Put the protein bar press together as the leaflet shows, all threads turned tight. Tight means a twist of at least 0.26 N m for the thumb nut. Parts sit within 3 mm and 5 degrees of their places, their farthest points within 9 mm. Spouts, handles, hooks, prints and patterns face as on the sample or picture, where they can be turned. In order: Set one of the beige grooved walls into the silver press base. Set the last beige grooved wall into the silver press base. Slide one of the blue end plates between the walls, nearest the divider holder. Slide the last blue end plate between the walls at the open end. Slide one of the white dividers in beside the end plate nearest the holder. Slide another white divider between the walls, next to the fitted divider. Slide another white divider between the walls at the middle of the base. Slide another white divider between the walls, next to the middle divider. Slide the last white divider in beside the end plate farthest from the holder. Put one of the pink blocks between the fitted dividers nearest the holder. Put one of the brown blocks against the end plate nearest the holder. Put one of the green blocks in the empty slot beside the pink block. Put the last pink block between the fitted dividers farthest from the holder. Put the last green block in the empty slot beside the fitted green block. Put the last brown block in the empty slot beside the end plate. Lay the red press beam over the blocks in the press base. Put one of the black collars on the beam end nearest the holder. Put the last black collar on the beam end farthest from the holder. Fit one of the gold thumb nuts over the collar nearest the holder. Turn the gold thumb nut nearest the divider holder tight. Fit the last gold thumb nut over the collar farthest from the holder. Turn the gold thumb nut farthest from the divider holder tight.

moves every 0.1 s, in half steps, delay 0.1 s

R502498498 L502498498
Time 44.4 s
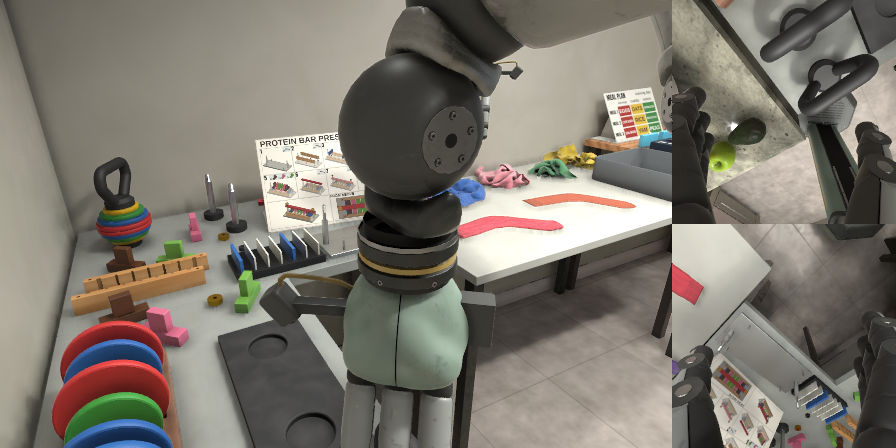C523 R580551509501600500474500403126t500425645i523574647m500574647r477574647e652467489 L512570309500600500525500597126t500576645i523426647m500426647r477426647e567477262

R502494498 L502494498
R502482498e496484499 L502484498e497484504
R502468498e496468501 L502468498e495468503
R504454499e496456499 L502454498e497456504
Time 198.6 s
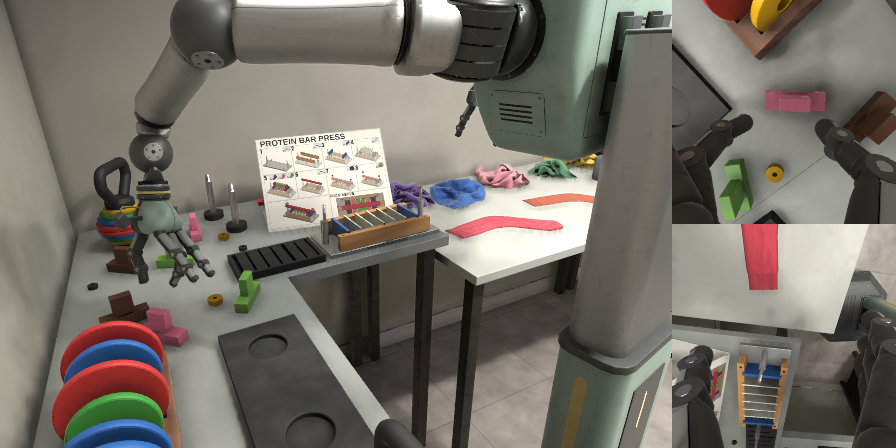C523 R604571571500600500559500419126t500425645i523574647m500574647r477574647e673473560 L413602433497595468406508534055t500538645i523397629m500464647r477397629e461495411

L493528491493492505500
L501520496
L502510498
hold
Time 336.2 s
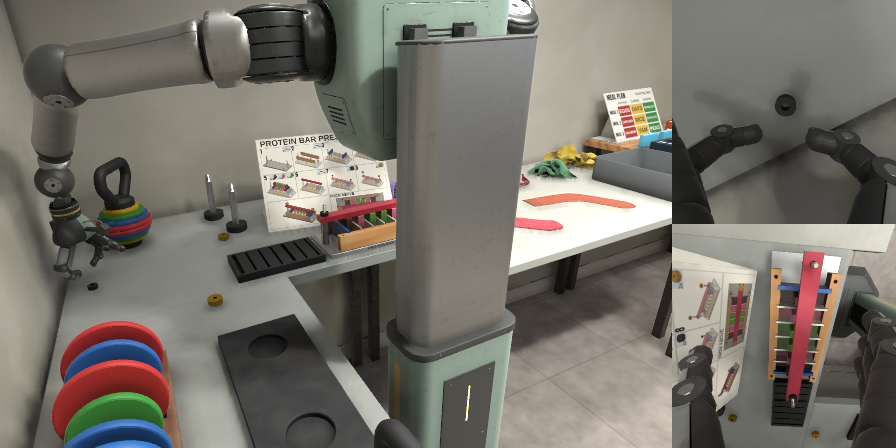C523 R542571563501600500555499417126t500424645i523574647m500574647r477574647e609469563 L346624485501600504474504403034t500527629i523400631m500475631r477401632e391509438

L506526499498500500500
L506536499
L506538499
L504532499
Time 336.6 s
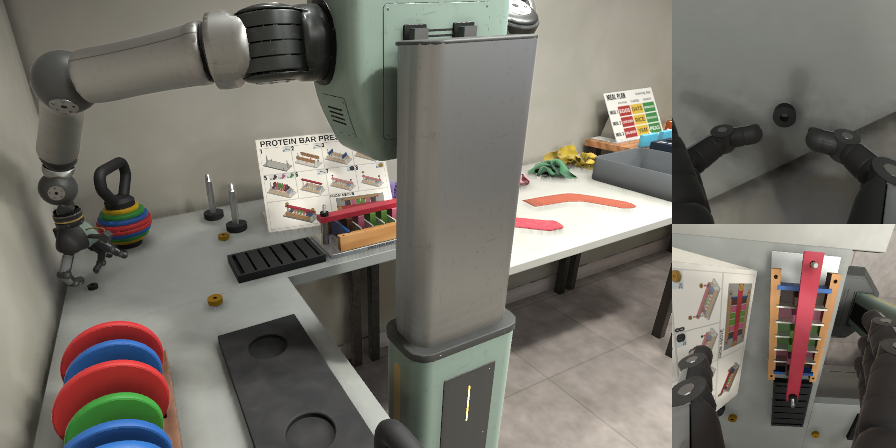C523 R542571563501600500555499417126t500424645i523574647m500574647r477574647e609469563 L347630485501600503474503403034t500527629i523400631m500475631r477401632e391512441

L504524499
L502518500
L502510498
Lt500500501
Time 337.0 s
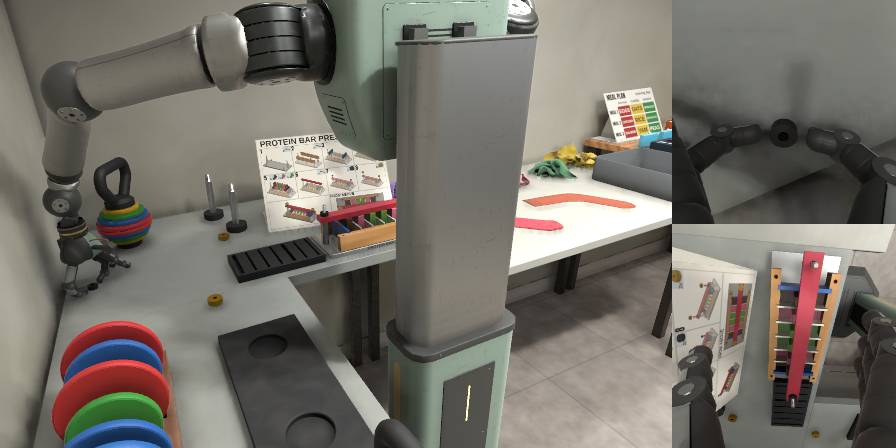C523 R542571563501600500555499417126t500424645i523574647m500574647r477574647e609469563 L347636485501600503474503403034t500527628i523400631m500475631r477401632e392516444

hold
hold
Lt500499501i500498498m500502500r500496497
Lt500496501m500505500
hold
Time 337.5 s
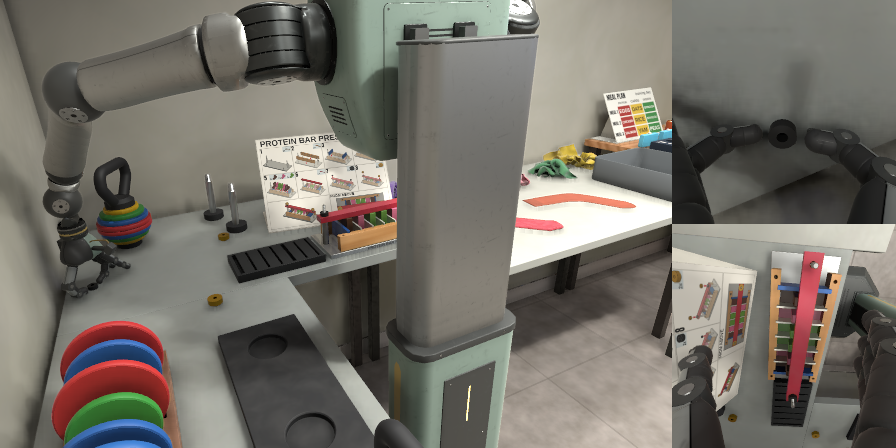C523 R542571563500600500555499417126t500424645i523574647m500574647r477574647e609469563 L347636484501600503474503403033t500526628i523400631m500475631r477401632e392516444

Lm500505500
Lm500505500
Lt500498501m500505500
Lt500498501m500505500
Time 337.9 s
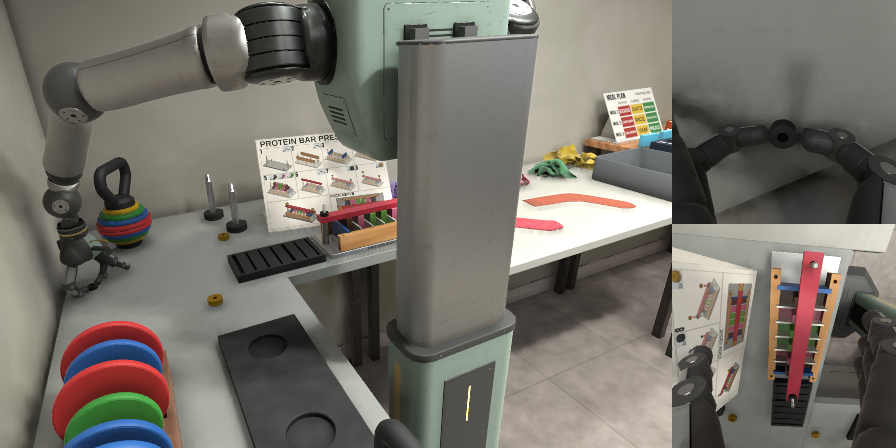C523 R542571563501600500555499417126t500424645i523574647m500574647r477574647e609469563 L347636484501600502474503403024t500523628i523400632m500481630r477398629e392516444

Lt500497501m500505500
Lt500497501m500505500
Lt500500501m500502499r500501501
Lt500499499i500501500m500504497r500504503
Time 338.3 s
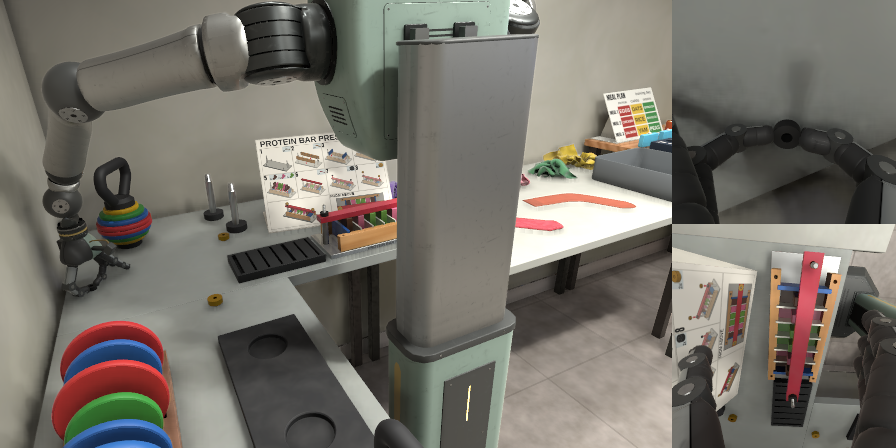C523 R542571563500600500555499417126t500424645i523574647m500574647r477574647e609469563 L347636484501600503474503403018t500521628i523400632m500485631r477397629e392516444

Li500504503r500506505
Lt500497500i500505504m500506498r500506505
Li500504503r500506505
Lr500506505
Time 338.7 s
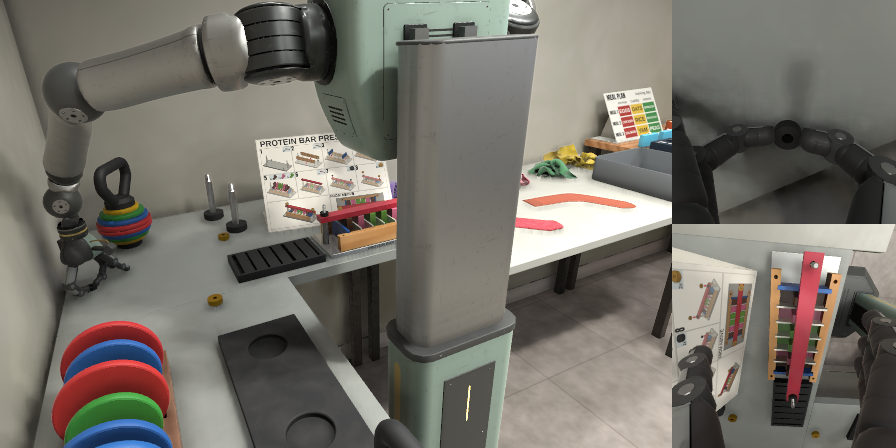C523 R542571563501600500555499417126t500424645i523574647m500574647r477574647e609469563 L347636485501600503474503403018t500521627i523404635m500486630r477403634e392516444

Li500503502m500505498r500507505
Li500503502r500504503
R504498499 L503500496
R508498501500504500500 L503494494
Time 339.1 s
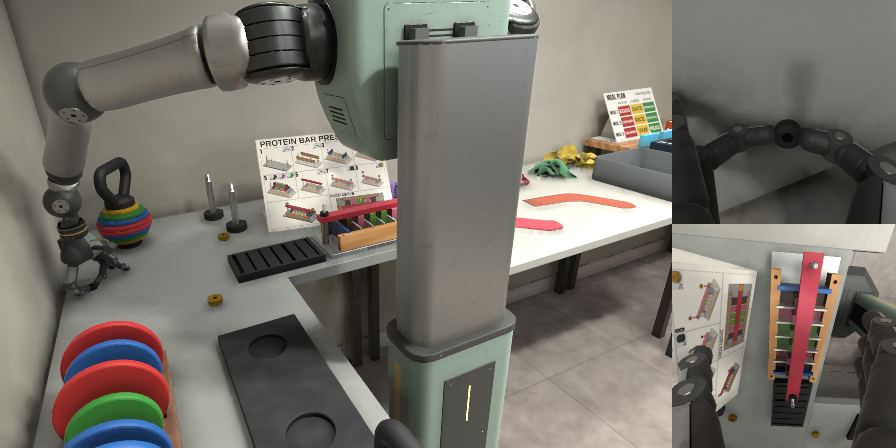C523 R542571563500600500555499417126t500424645i523574647m500574647r477574647e609469563 L347636485501600504474504403017t500521628i523407637m500486631r477407637e392516444

R517500507500510500500 L507480497
R531500512500518500500 L518462501
R544498514500526502500 L535450511500498500500
R552498518500532502500 L558448518
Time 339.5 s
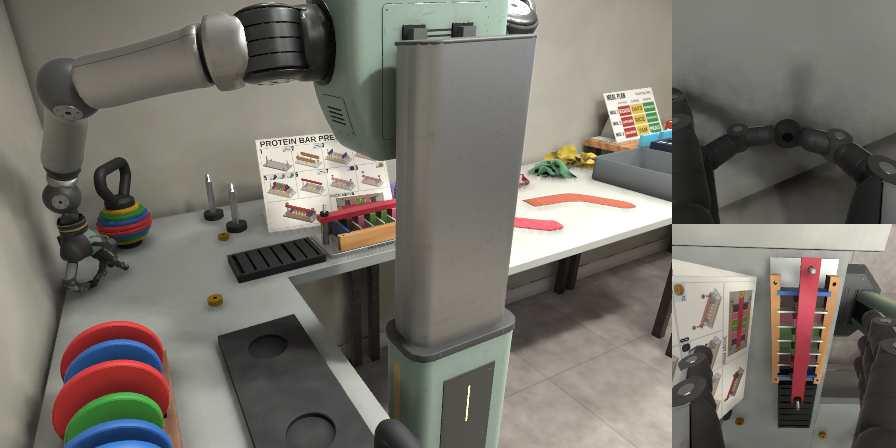C523 R545571565501600500549499413126t500424645i523574647m500574647r477574647e613470562 L348633485501600503474503403017t500521629i523412641m500486631r477408638e392514441

R552500518500534500500 L571454524500498500500
R546500519502534500500 L567464524
R540498518502534500500 L556474520
R536498515500532500500e526504486 L539484512
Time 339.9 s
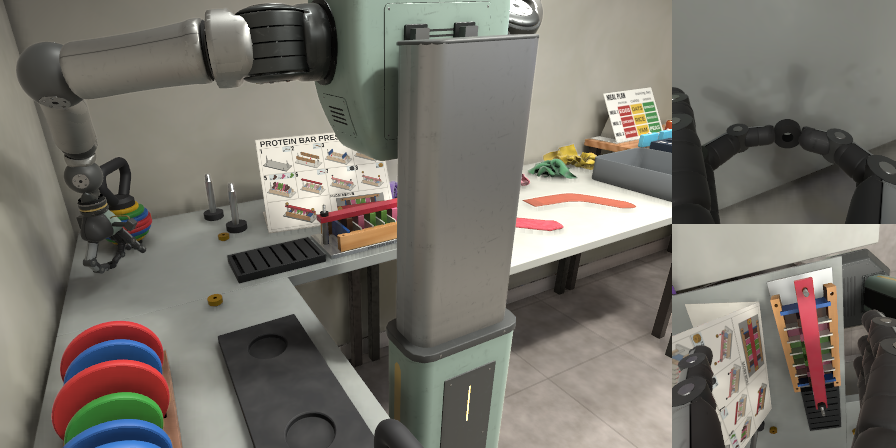C523 R555571569500600500526500403126t500424645i523574647m500574647r477574647e624474559 L361623490501600503476504403017t500521629i523412641m500486631r477409638e391508434

R533500513500528500500 L523490507
R525500508500520500500
R516498504500512498500 L504496499
R508498501 L502498498
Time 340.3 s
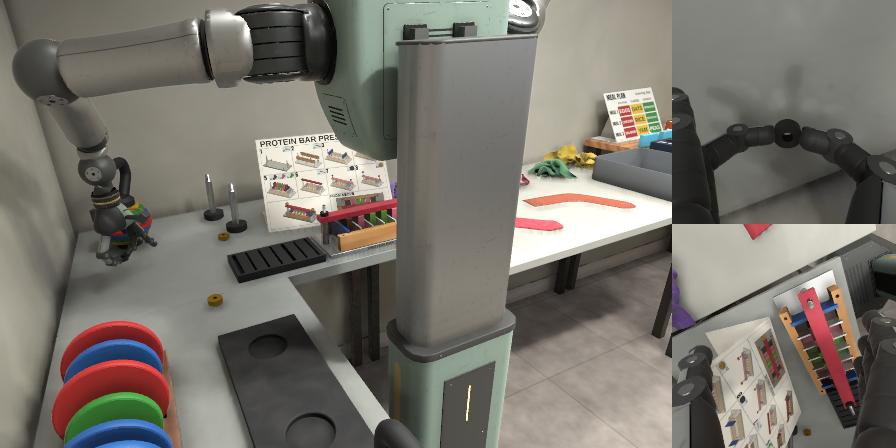C523 R562571572499600500505500400126t500424645i523574647m500574647r477574647e630475556 L367621492501600503476503403017t500521629i523412641m500486631r477409638e391508432

hold
hold
Lt500496498m500504498
hold
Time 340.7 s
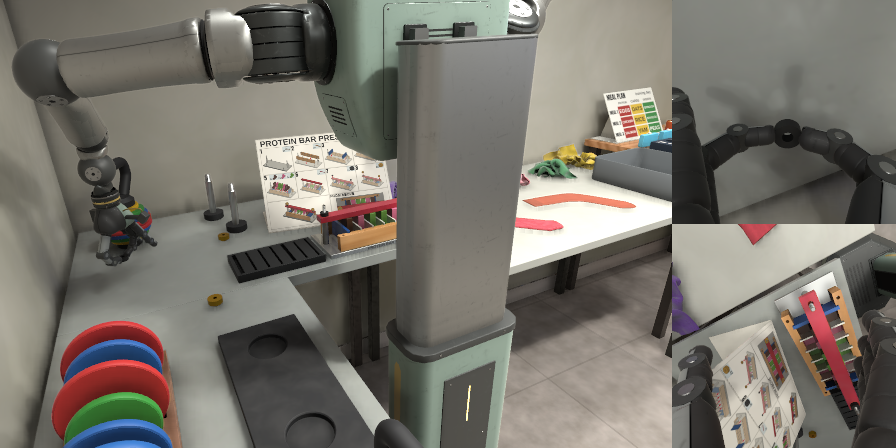C523 R562571572500600500503500400126t500424645i523574647m500574647r477574647e630475556 L367621492501600503476503403017t500521629i523412641m500486631r477409638e391508432

hold
B498499494
B492495480
B486491463
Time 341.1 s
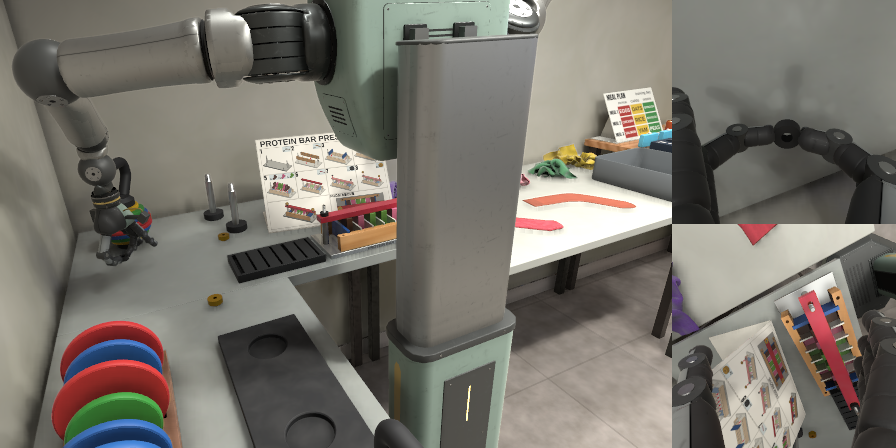C523 R563571572501600500503500400126t500424645i523574647m500574647r477574647e631475555 L367621493501600503475503403017t500521628i523412641m500486631r477409638e391508433

B480488449
B476487439
B474486434
B474486435
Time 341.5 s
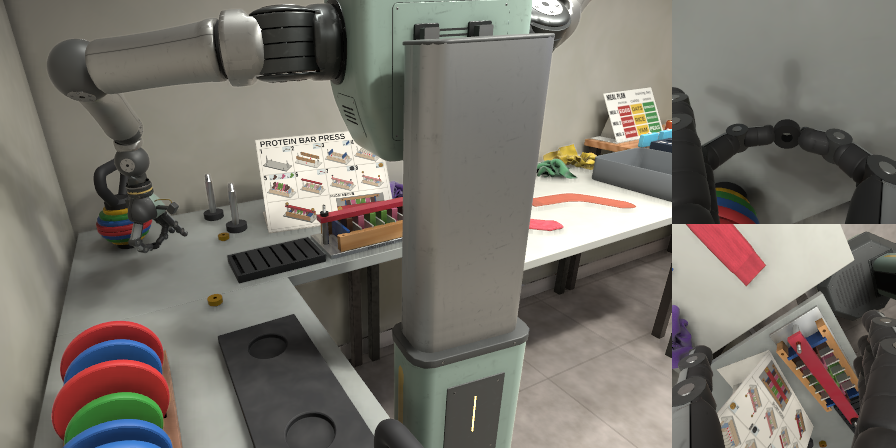C523 R588571562500600500489500401126t500424645i523574647m500574647r477574647e653475535 L383621512502600503462504408017t500521628i523412641m500486631r477409638e398507448

B478487443
R494498499500500500500 B482490454
B488493468
R496500501 B495497486
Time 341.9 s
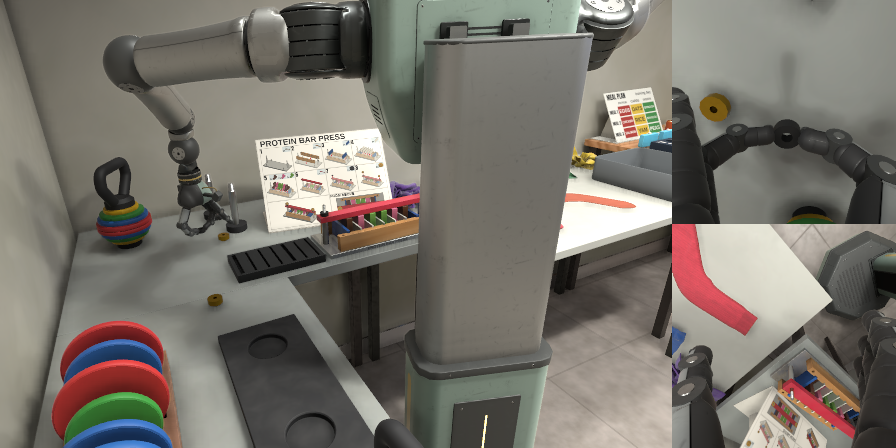C523 R618571544500600500471500404126t500424645i523574647m500574647r477574647e676475507 L407620531502600503446503416017t500521628i523412641m500486631r477409638e410508466

hold
hold
hold
hold
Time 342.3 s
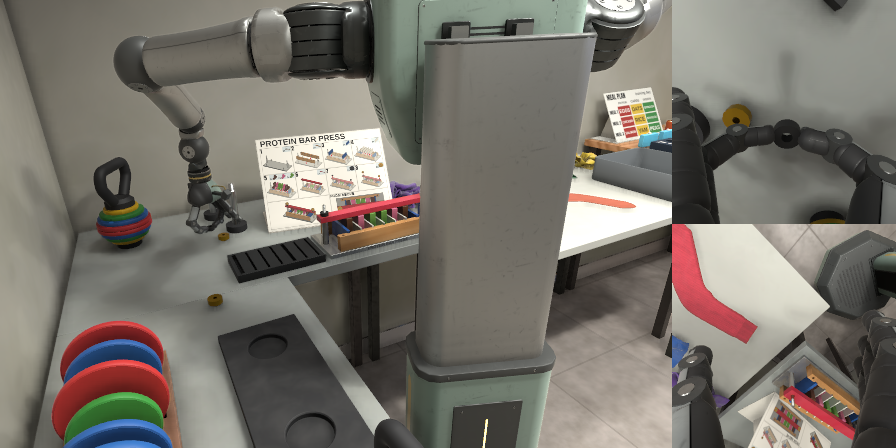C523 R621571542500600500469500405126t500424645i523574647m500574647r477574647e678475503 L409621534502600503444503417017t500521628i523412641m500486631r477409638e412508469

hold
hold
hold
hold
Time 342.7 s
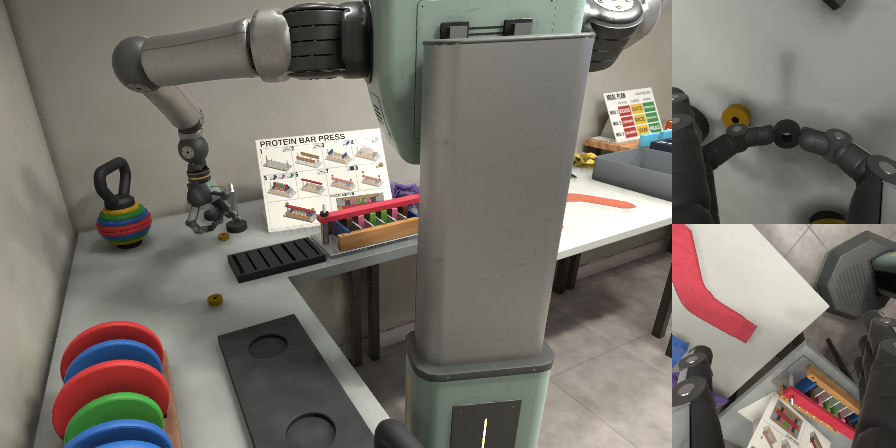C523 R621571541500600500469500405126t500424645i523574647m500574647r477574647e679475503 L410621533502600503444504417017t500521628i523412641m500486631r477409638e412508468

hold
L514496500
L532492503
L558486506500498500500
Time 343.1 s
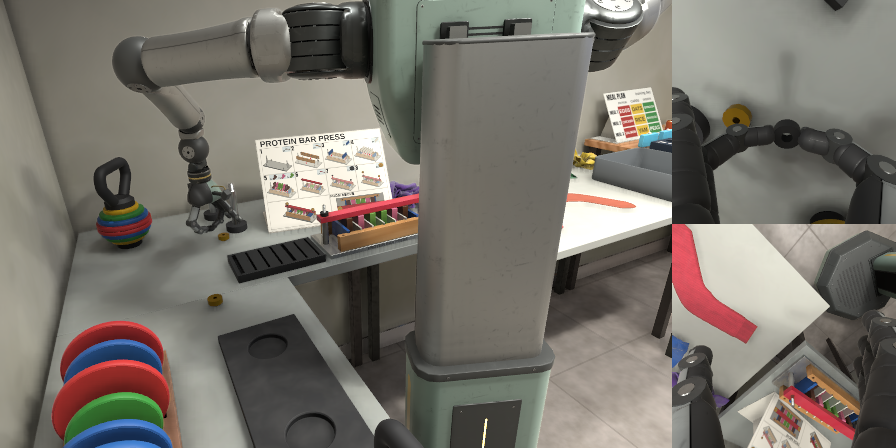C523 R620571542500600500469500405126t500424645i523574647m500574647r477574647e679475503 L410621533502600503444503417017t500521628i523412641m500486631r477409638e412508469

L579484511
L599482516500498500500
L605480515
L609480516500496500500e516496541
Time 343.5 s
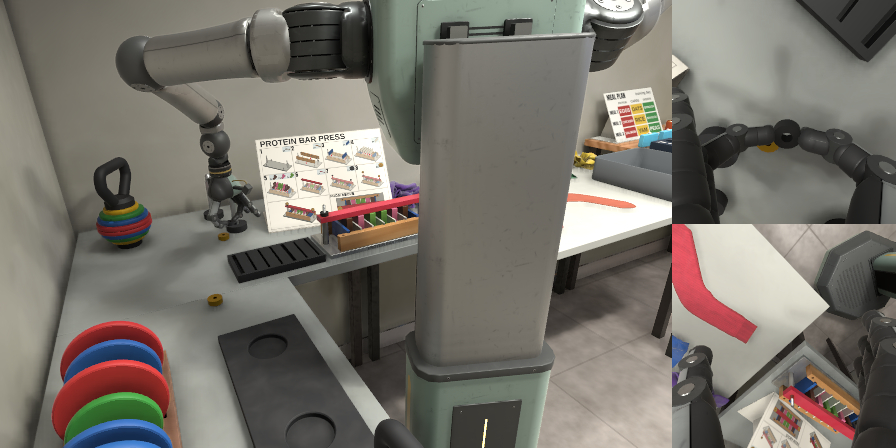C523 R621571541500600500469500405126t500424645i523574647m500574647r477574647e678475503 L426618536502600503445504417017t500521628i523412641m500486631r477409638e413507471

L609480516500494500500e523496554
L607480517500492500500e526498556
L607482517500492498500e532502561
L609482516498492498500
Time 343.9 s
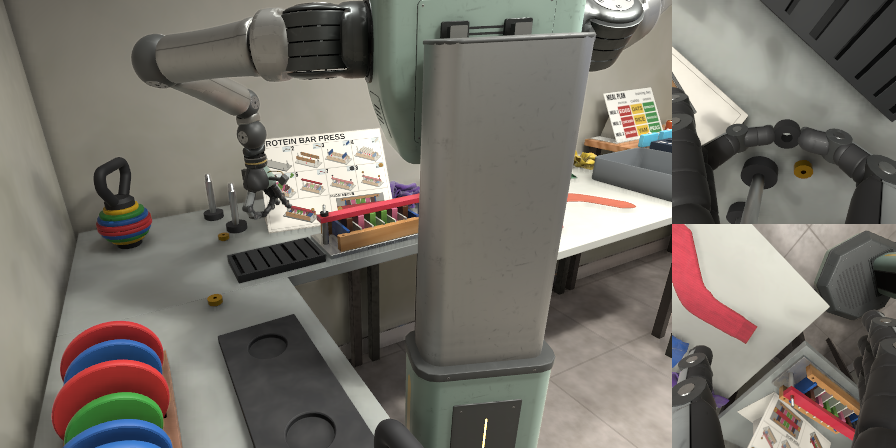C523 R621571541500600500469500405126t500424645i523574647m500574647r477574647e678475503 L449614541501600503448503414017t500521628i523412641m500486631r477409638e417507481

L607482515498492500500
L609484516500492500500
L609484518500492500500
L605482515500492500500e561502569
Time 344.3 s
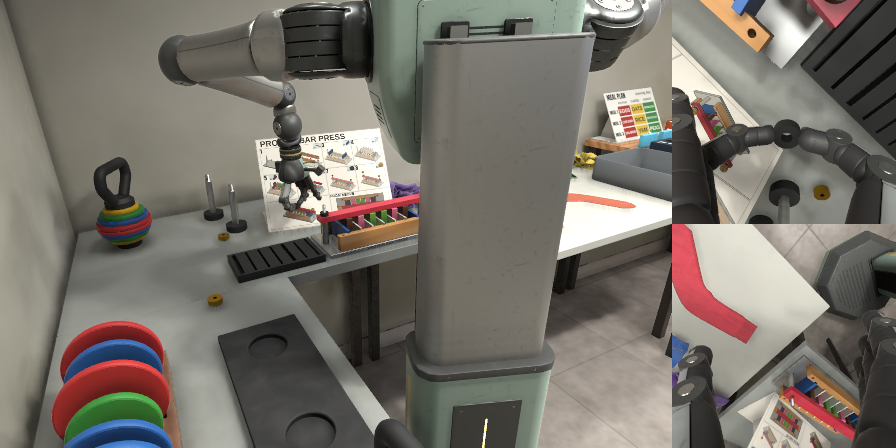C523 R621571542500600500469500405126t500424645i523574647m500574647r477574647e679475503 L473611545502600503454503411017t500521628i523412641m500486631r477409638e425508495

L607482515500494498500e565494568
L607482515500494498500e569496565
L605482515500492500500
L605482515500492500500
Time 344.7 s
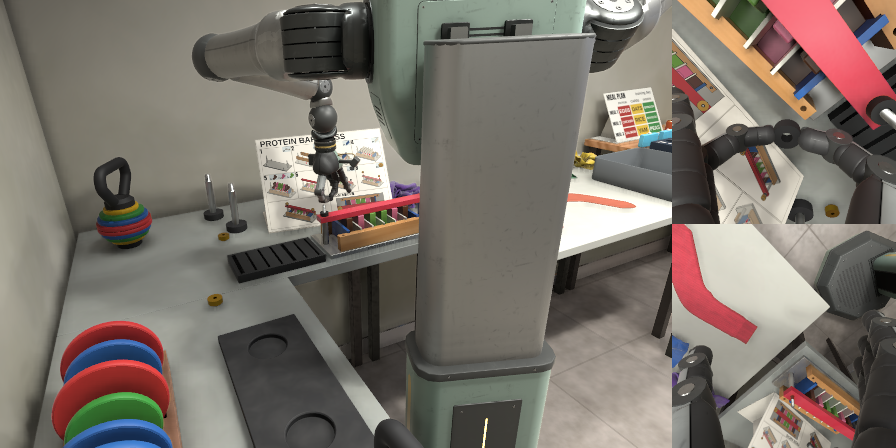C523 R621571542500600500469500405126t500424645i523574647m500574647r477574647e679475503 L496607549502600503459504409017t500521628i523412641m500486631r477409638e438507509

L607484515500492500500e591484558
L607484515500492500500e597478554
L605482517500492500500e598488547
L605484515500494498500e596500538
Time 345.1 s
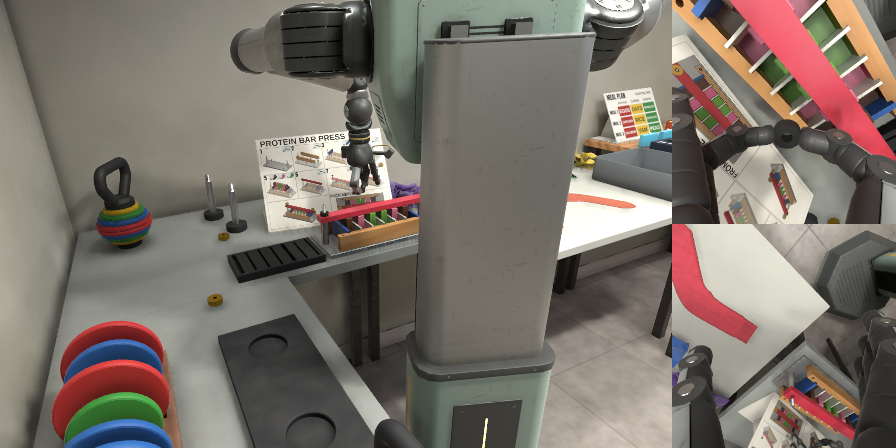C523 R621571542500600500469500405126t500424645i523574647m500574647r477574647e679475503 L519604554501600503464503407017t500521628i523412641m500486631r477409638e457505521

L607482517500494498500e602486533
L603486515500492500500e607480526
L603484517502492500500e607490517
L597488514502494498500e597500512
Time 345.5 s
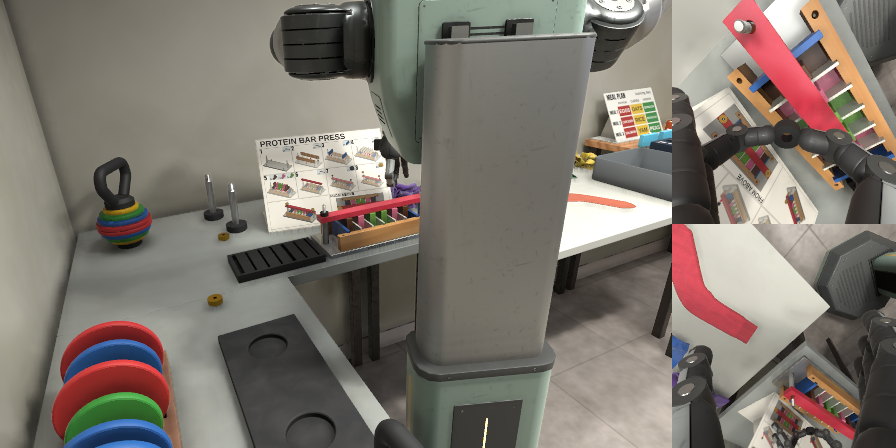C523 R621571542500600500469500405126t500424645i523574647m500574647r477574647e679475503 L543601558501600503470503405017t500521628i523412641m500486631r477409638e479502529

L585492512500494498500e587504502
L551506507500496500500e564510503
L520512501
L502508498
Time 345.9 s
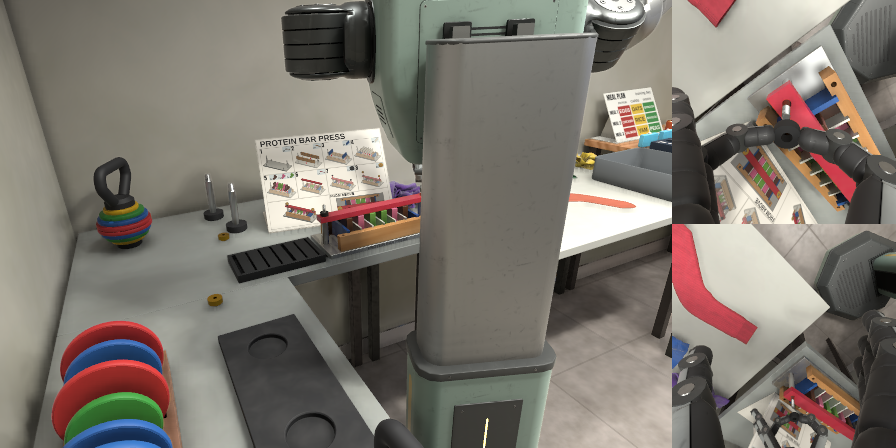C523 R621572542500600500469500405126t500424645i523574647m500574647r477574647e678475503 L561600561500600503474503404017t500521628i523412641m500486631r477409638e497503530

hold
hold
hold
hold
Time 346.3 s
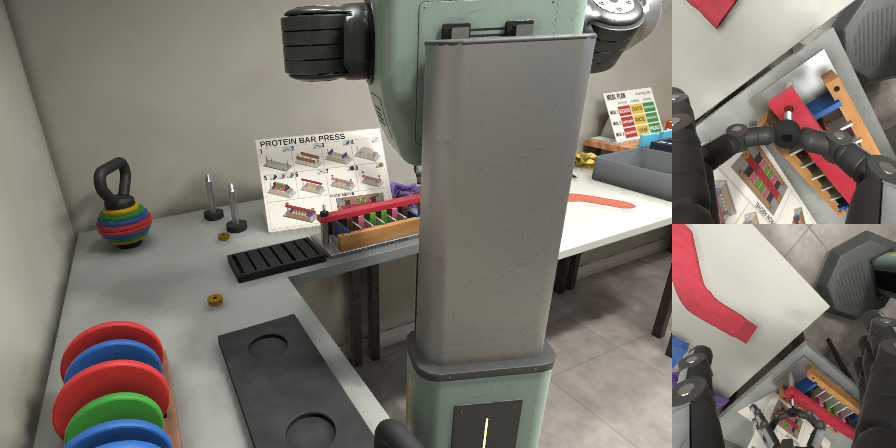C523 R621571542500600500469500405126t500424645i523574647m500574647r477574647e678475503 L561601561501600503474503404017t500521628i523412641m500486631r477409638e498504530

hold
L496500497
L492500497
hold
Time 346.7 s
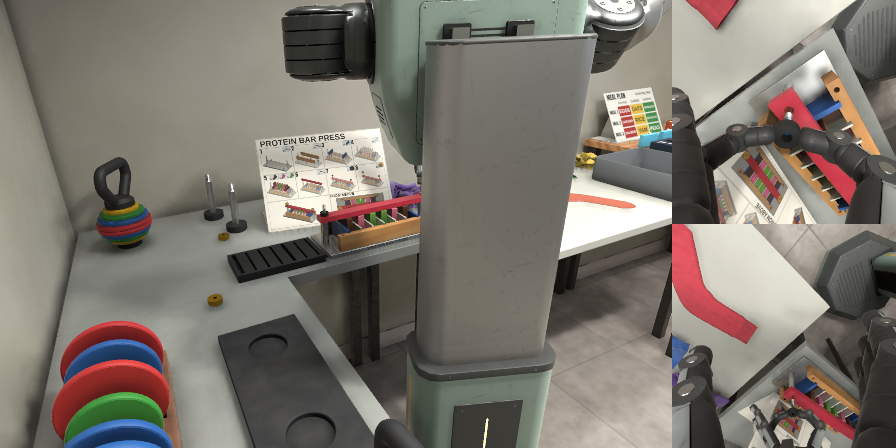C523 R621571542500600500469500405126t500424645i523574647m500574647r477574647e679475503 L561601561501600503474503404017t500521628i523412641m500486631r477409638e498504530

hold
hold
hold
L498504498
L498510498502498502500
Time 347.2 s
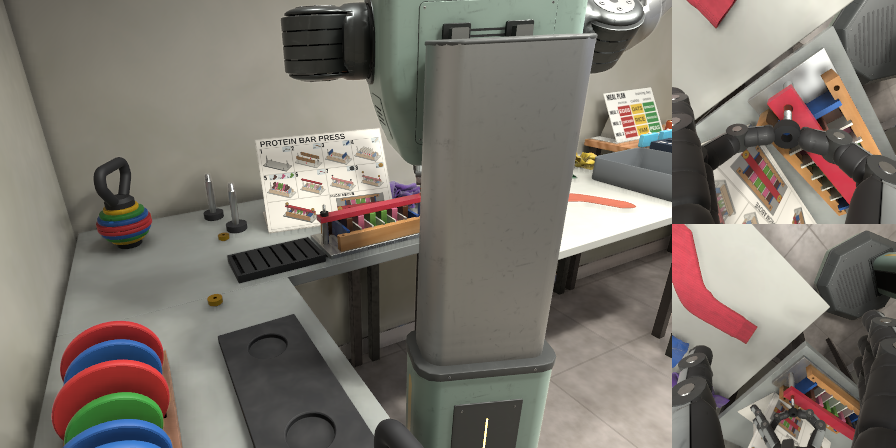C523 R621571542500600500469500405126t500424645i523574647m500574647r477574647e679475503 L561602561501600503474503404017t500521628i523412641m500486631r477409638e497504530

L498512498
L499510496500500500500
L497510495
L496508497
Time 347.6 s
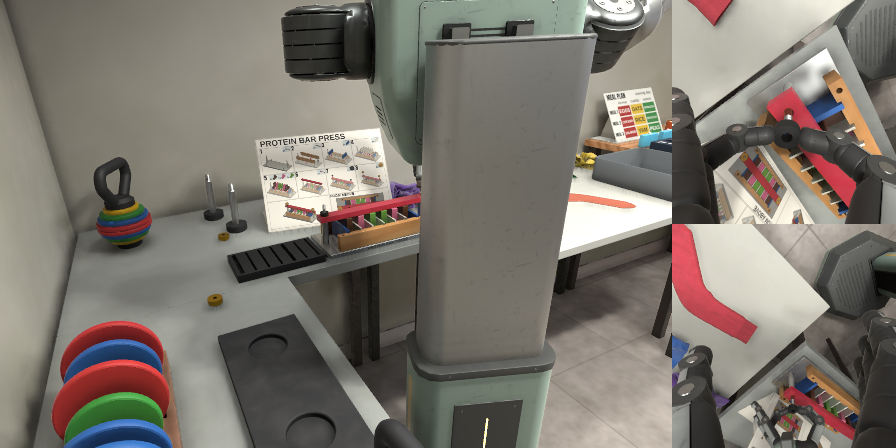C523 R621571542500600500469500405126t500424645i523574647m500574647r477574647e679475503 L561604561500600504474503403017t500521628i523412641m500486631r477409638e499505530

L498504498
hold
L498500498
hold
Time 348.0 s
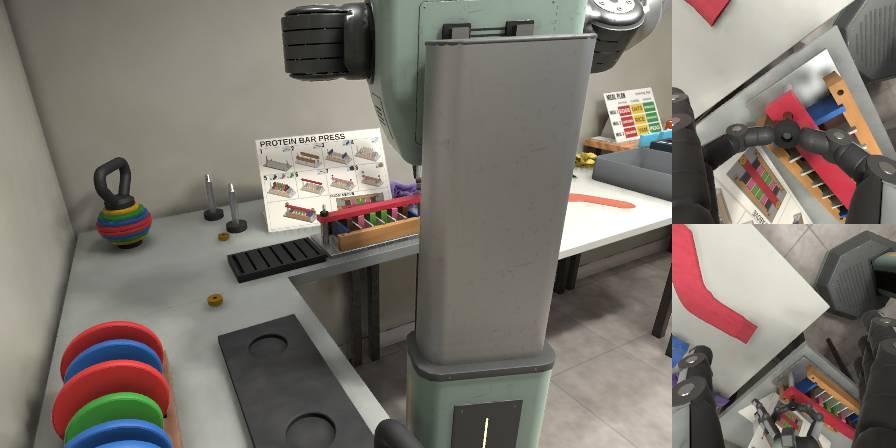C523 R621571542500600500469500405126t500424645i523574647m500574647r477574647e679475503 L561606561500600504474503403017t500521628i523412641m500486631r477409638e499506530

hold
L496504497
L496512497
L496520497
L496524497
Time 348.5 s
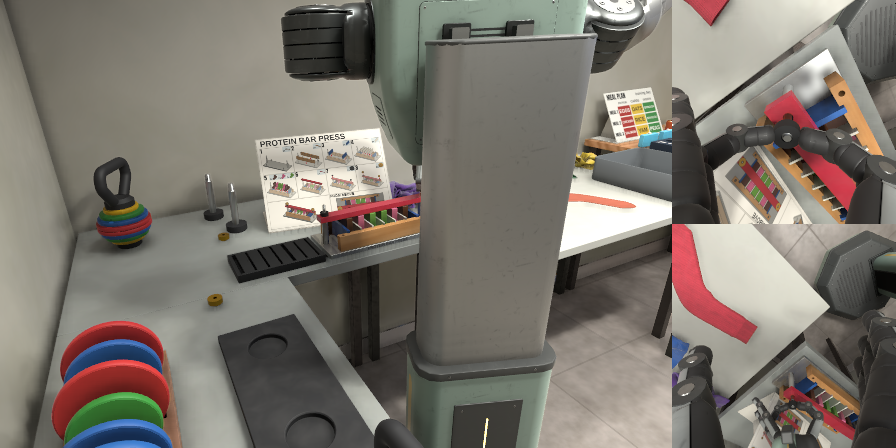C523 R621571542500600500469500405126t500424645i523574647m500574647r477574647e679475503 L561607561500600503474503403017t500521628i523412641m500486631r477409638e499507530

L496518497
L498512498
L498506498
Lt500498499i500497498m500504499
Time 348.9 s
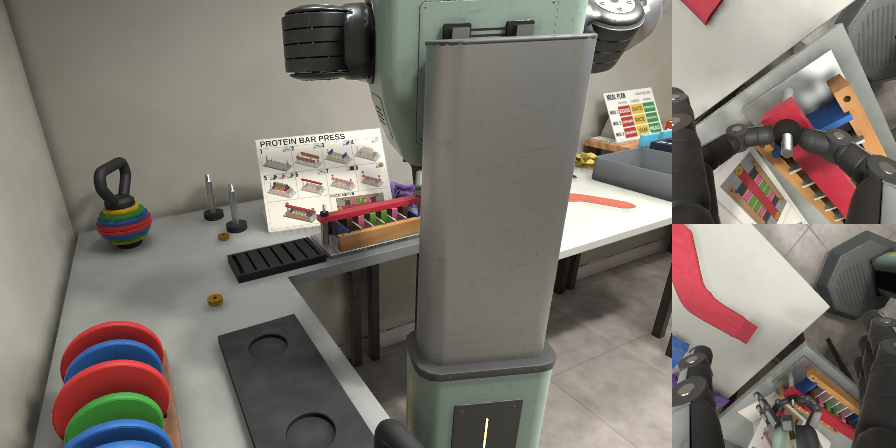C523 R621571542500600500469500405126t500424645i523574647m500574647r477574647e679475503 L561611561500600504474503403017t500521628i523412641m500486631r477409638e499510530

Lt500499500i500499499m500501500
Lt500501500i500499500m500500501
Lm500499500
Lt500501500m500499500
Lt500502500i500499500m500498500
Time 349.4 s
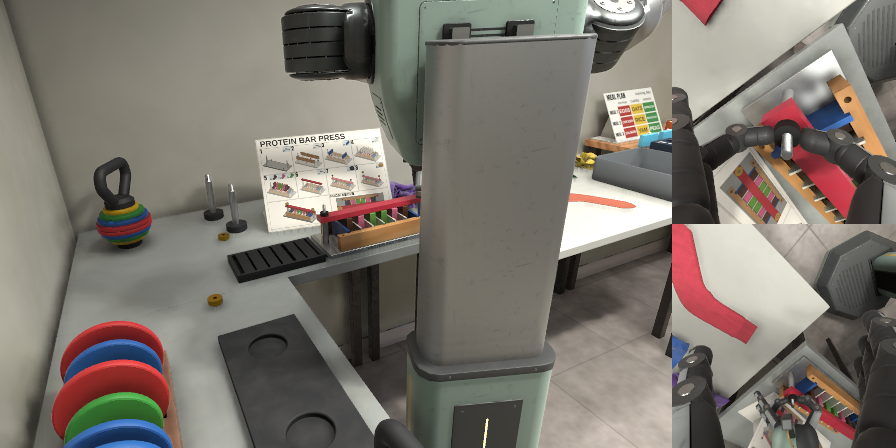C523 R621571541500600500469500405126t500424645i523574647m500574647r477574647e678475503 L561611561500600504474503403018t500521628i523413641m500485631r477409638e500510530

Lt500504500m500496500
Lt500508502i500495497m500490500r500496497
Lt500508502i500491493m500489500r500493495
Lt500508502i500491494m500490500
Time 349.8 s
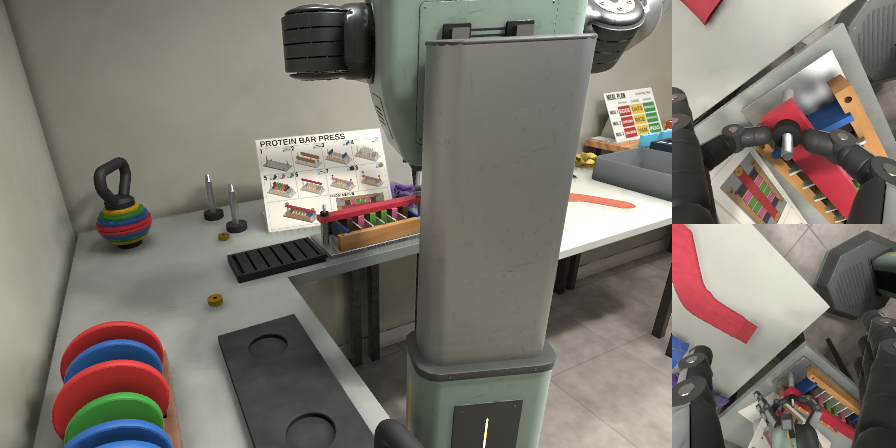C523 R621571542500600500469500405126t500424645i523574647m500574647r477574647e678475503 L561612561500600504474503403025t500524627i523412641m500481630r477408638e500510530

Lt500507502i500494496m500497500r500495496
Li500491493m500501500r500496497
Li500493494m500503500r500496497
Lt500503502i500494494r500496496
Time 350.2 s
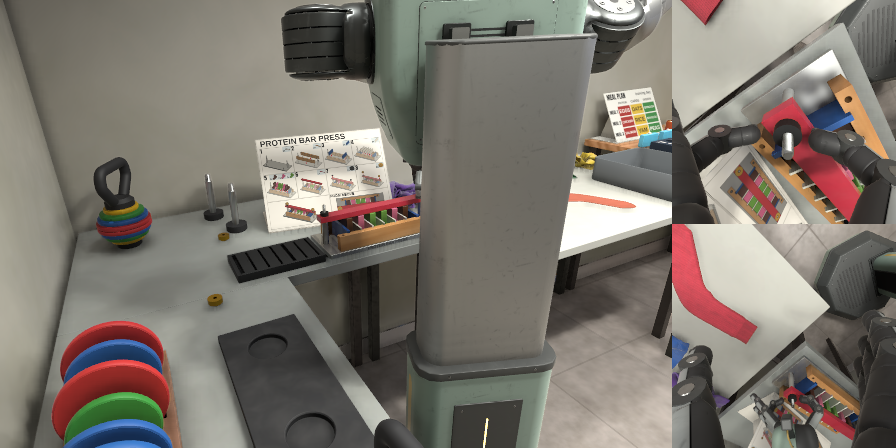C523 R621571542500600500469500405126t500424645i523574647m500574647r477574647e678475503 L561612561500600503474503403038t500529628i523404635m500474630r477402633e500510530

Lt500502503
Lt500501503i500496496r500497497
Li500498498
L499502496500500498500t500498501i500496496m500500501
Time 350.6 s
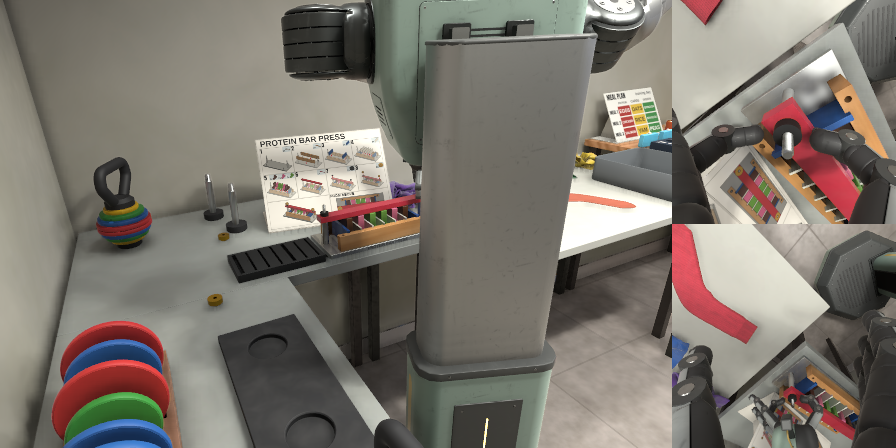C523 R621571541500600500469500405126t500424645i523574647m500574647r477574647e679475503 L561611561500600503474503403036t500530628i523402633m500476630r477398630e500510530

L498502498t500503505m500494506
Lt500518515i500496496m500479515
Lt500537518m500462516
Lt500540515m500459509
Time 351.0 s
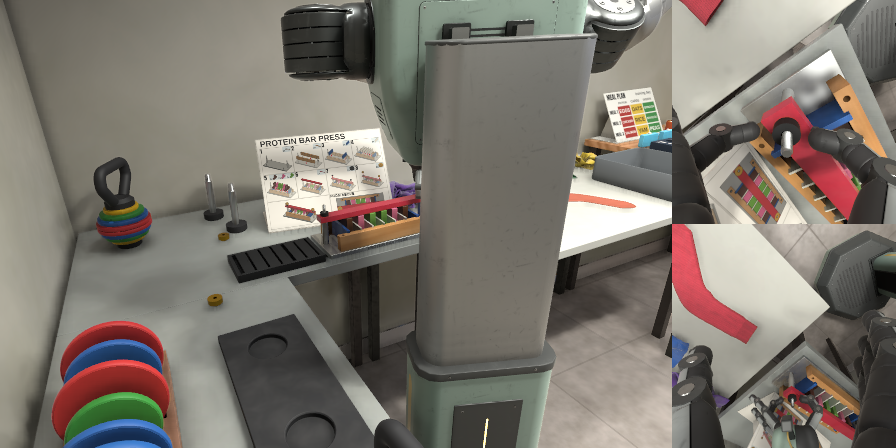C523 R621571541500600500469500405126t500424645i523574647m500574647r477574647e678475503 L561611561500600503474503403044t500530631i523402633m500468638r477398629e499510530

Lt500544508
Lt500543502m500487498
Lt500541496m500496499
Lt500514496i500496496
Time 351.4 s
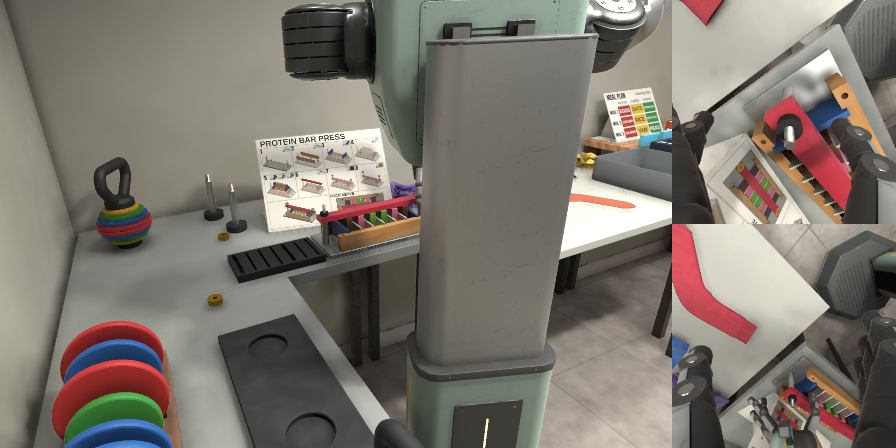C523 R621572541500600500469500405126t500424645i523574647m500574647r477574647e678476503 L561611561499600502474501403117t500563648i523402634m500428647r477398629e500510530

Lt500504499m500499500
R497496493 L499492494
R491498495500498500500 L499486496t500499500
R482498495500494500500 L494476497t500497500i500495495m500502500
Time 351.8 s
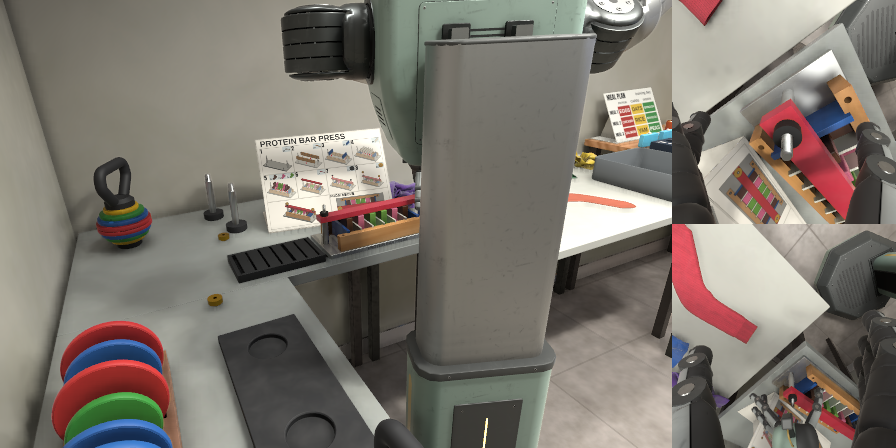C523 R621571541500600500469500405126t500424645i523574647m500574647r477574647e678475503 L561612561500600503474503403126t500577645i523403634m500426646r477398629e499510530

R466498495500488500500 L480462495498506500500t500494500m500506500
R450498495500484500500 L463454491498510500500t500492500m500509500e465462503
R440496493500478500500 L445458486498512500500t500490500m500510500e451464503
R435496491500472500500 L440468483498512502500t500489500m500510500
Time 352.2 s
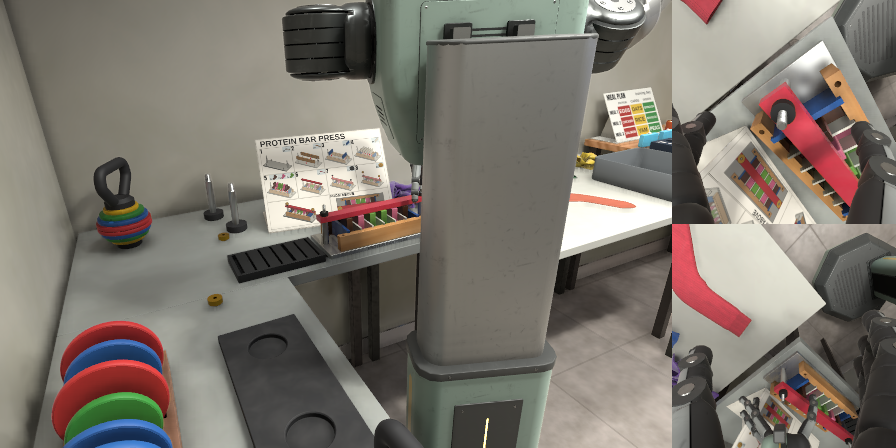C523 R615571541500600500477500403126t500424645i523574647m500574647r477574647e674473507 L557605561501600503471503404120t500570645i523402634m500432647r477398629e494505530

R429498490500470500500 L454478485498508502500t500491500m500510500
R431500490502472500500 L473486490500504500500t500493500m500511500
R440502493502476500500 L489494494500502500500t500494500m500511500
R451500493500480500500e456486528 Lt500494500m500511500
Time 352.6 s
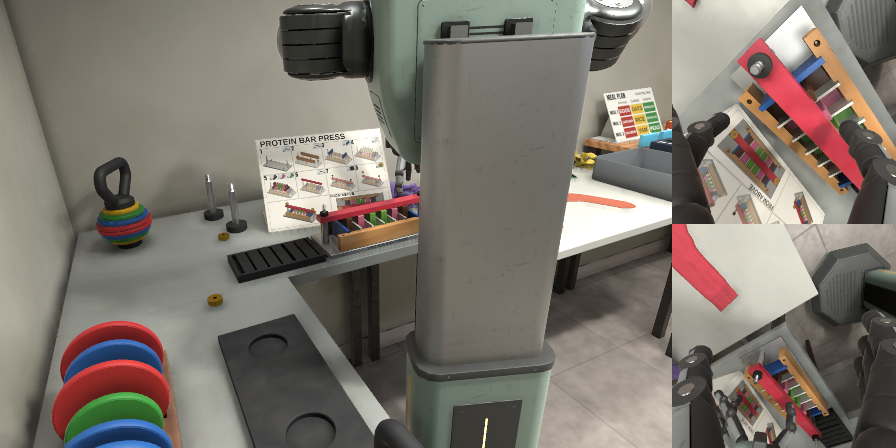C523 R600571539500600500498500400126t500424645i523574647m500574647r477574647e664470516 L547600558500600502465502406097t500560645i523402633m500445647r477398629e484501529

R464500495500486500500 Lt500493500m500511500
R479498495500492500500 L498498498t500492499m500512500
R488498496 Lt500491499m500512500
R496498497500498500500 Lt500491500m500510500
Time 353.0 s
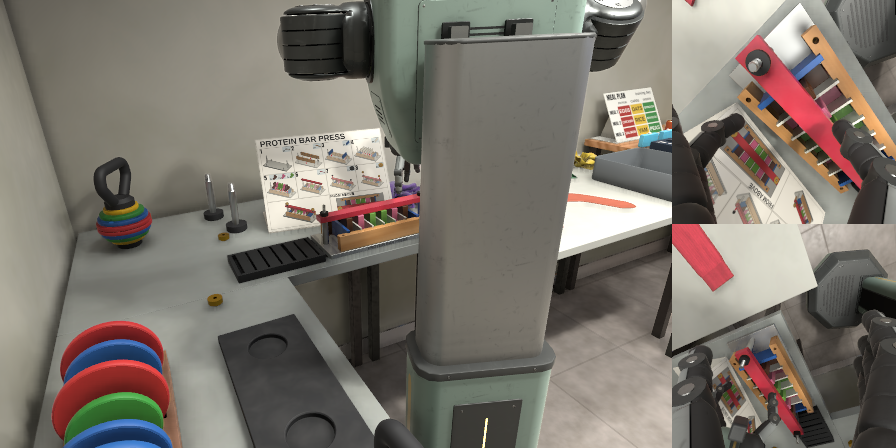C523 R592571539500600500509500400126t500424645i523574647m500574647r477574647e656468520 L547599558500600502465502407076t500553645i523402633m500458647r477398629e484501529

Lt500491500m500505500
Lt500491500m500503500
Lt500491500
Lt500491500
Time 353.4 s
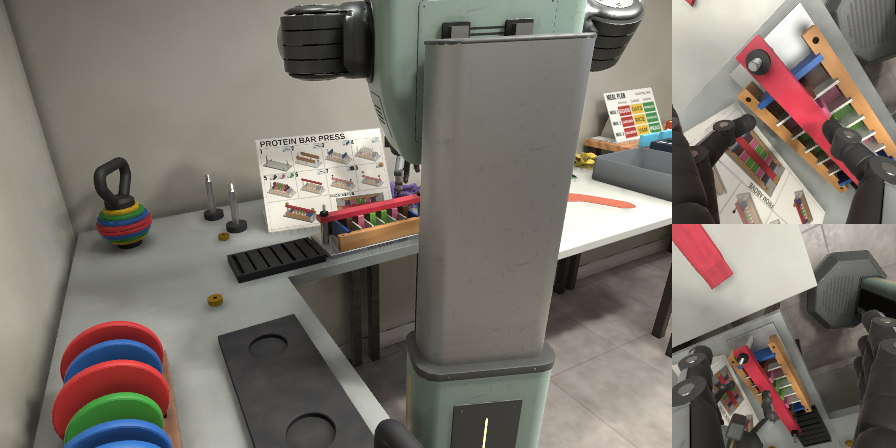C523 R592571539500600500510500401126t500424645i523574647m500574647r477574647e656468520 L547599558500600502465502406058t500543645i523402633m500467647r477398629e484501529

Lt500498500i500496496m500505499r500501501
Lt500499500i500495496m500501500r500499500
Lt500497500
Lt500497500m500502500r500501500
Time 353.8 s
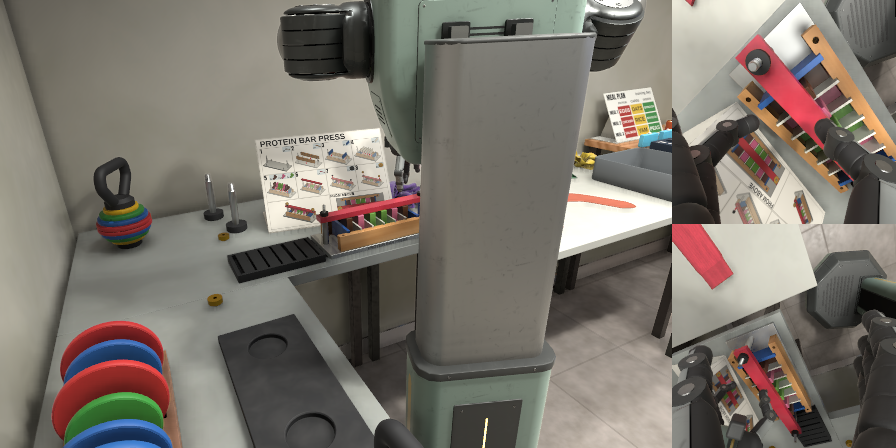C523 R592571539500600500510500400126t500424645i523574647m500574647r477574647e656468520 L547599558500600502465502406050t500537645i523401633m500470646r477397628e484501529

Lt500494499i500500499m500507498r500503503
Lt500498500i500498498m500499500r500499499
Lr500496496
Li500497498r500497497
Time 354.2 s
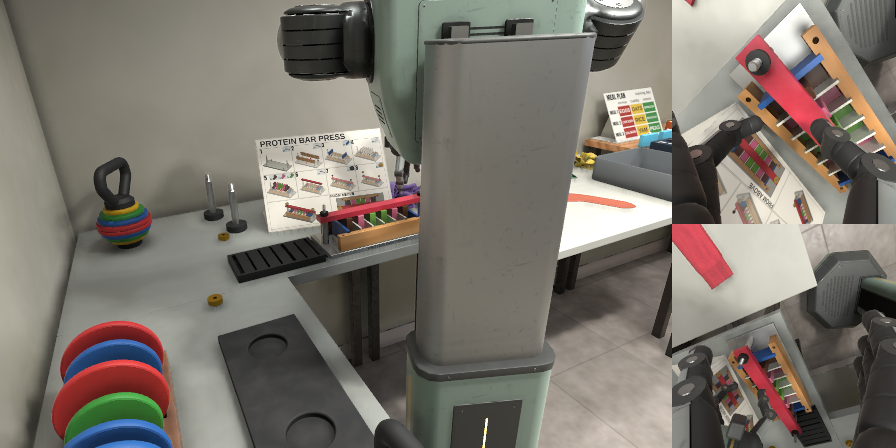C523 R592571539500600500510500400126t500424645i523574647m500574647r477574647e656468520 L547599558500600502465502406043t500533645i523401632m500472646r477400632e484501529

Li500496496r500497497
Li500498498r500498498
hold
hold
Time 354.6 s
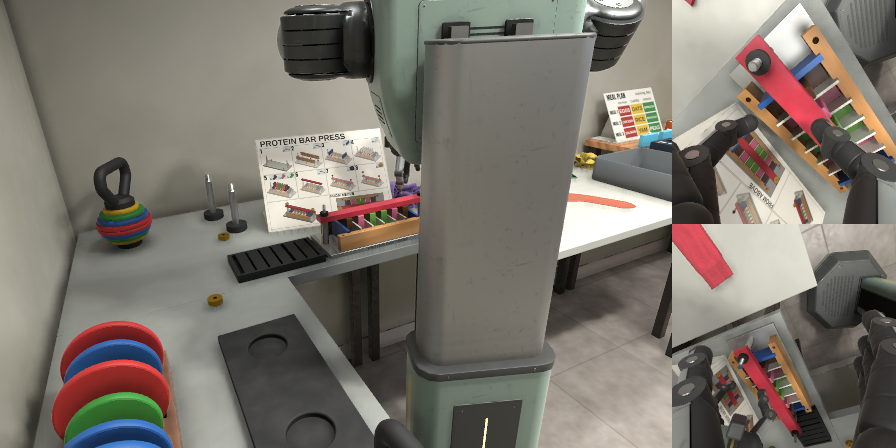C523 R592571539500600500510500400126t500424645i523574647m500574647r477574647e656468520 L547599558500600502465502406047t500534645i523398629m500469647r477400632e484501529

L488498496500502500500
L474500496500506500500
L450502495500510500500
L428504494500514500500
L408504493500518500500
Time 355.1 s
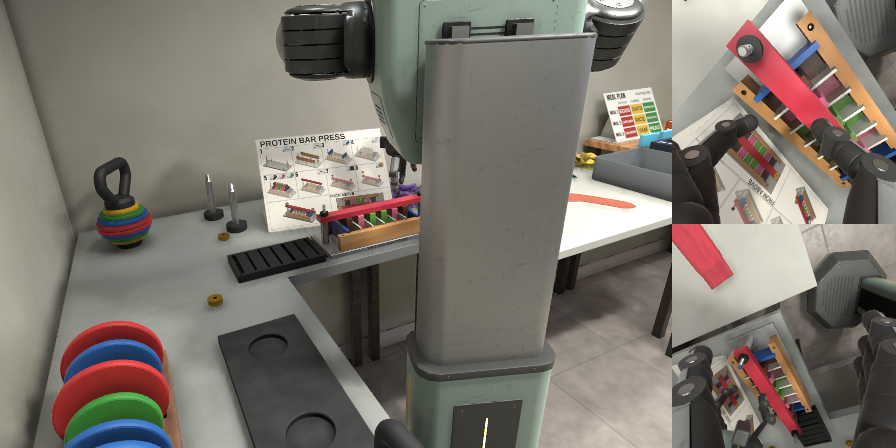C523 R592571539500600500510500400126t500424645i523574647m500574647r477574647e656468520 L542600558500600501461501408047t500534645i523398629m500469647r477401632e479501529

L398504491500522500500e421492476
L394506491500522500500e417488472
L394506491500524500500e418488468
L394506491500524500500e421492462
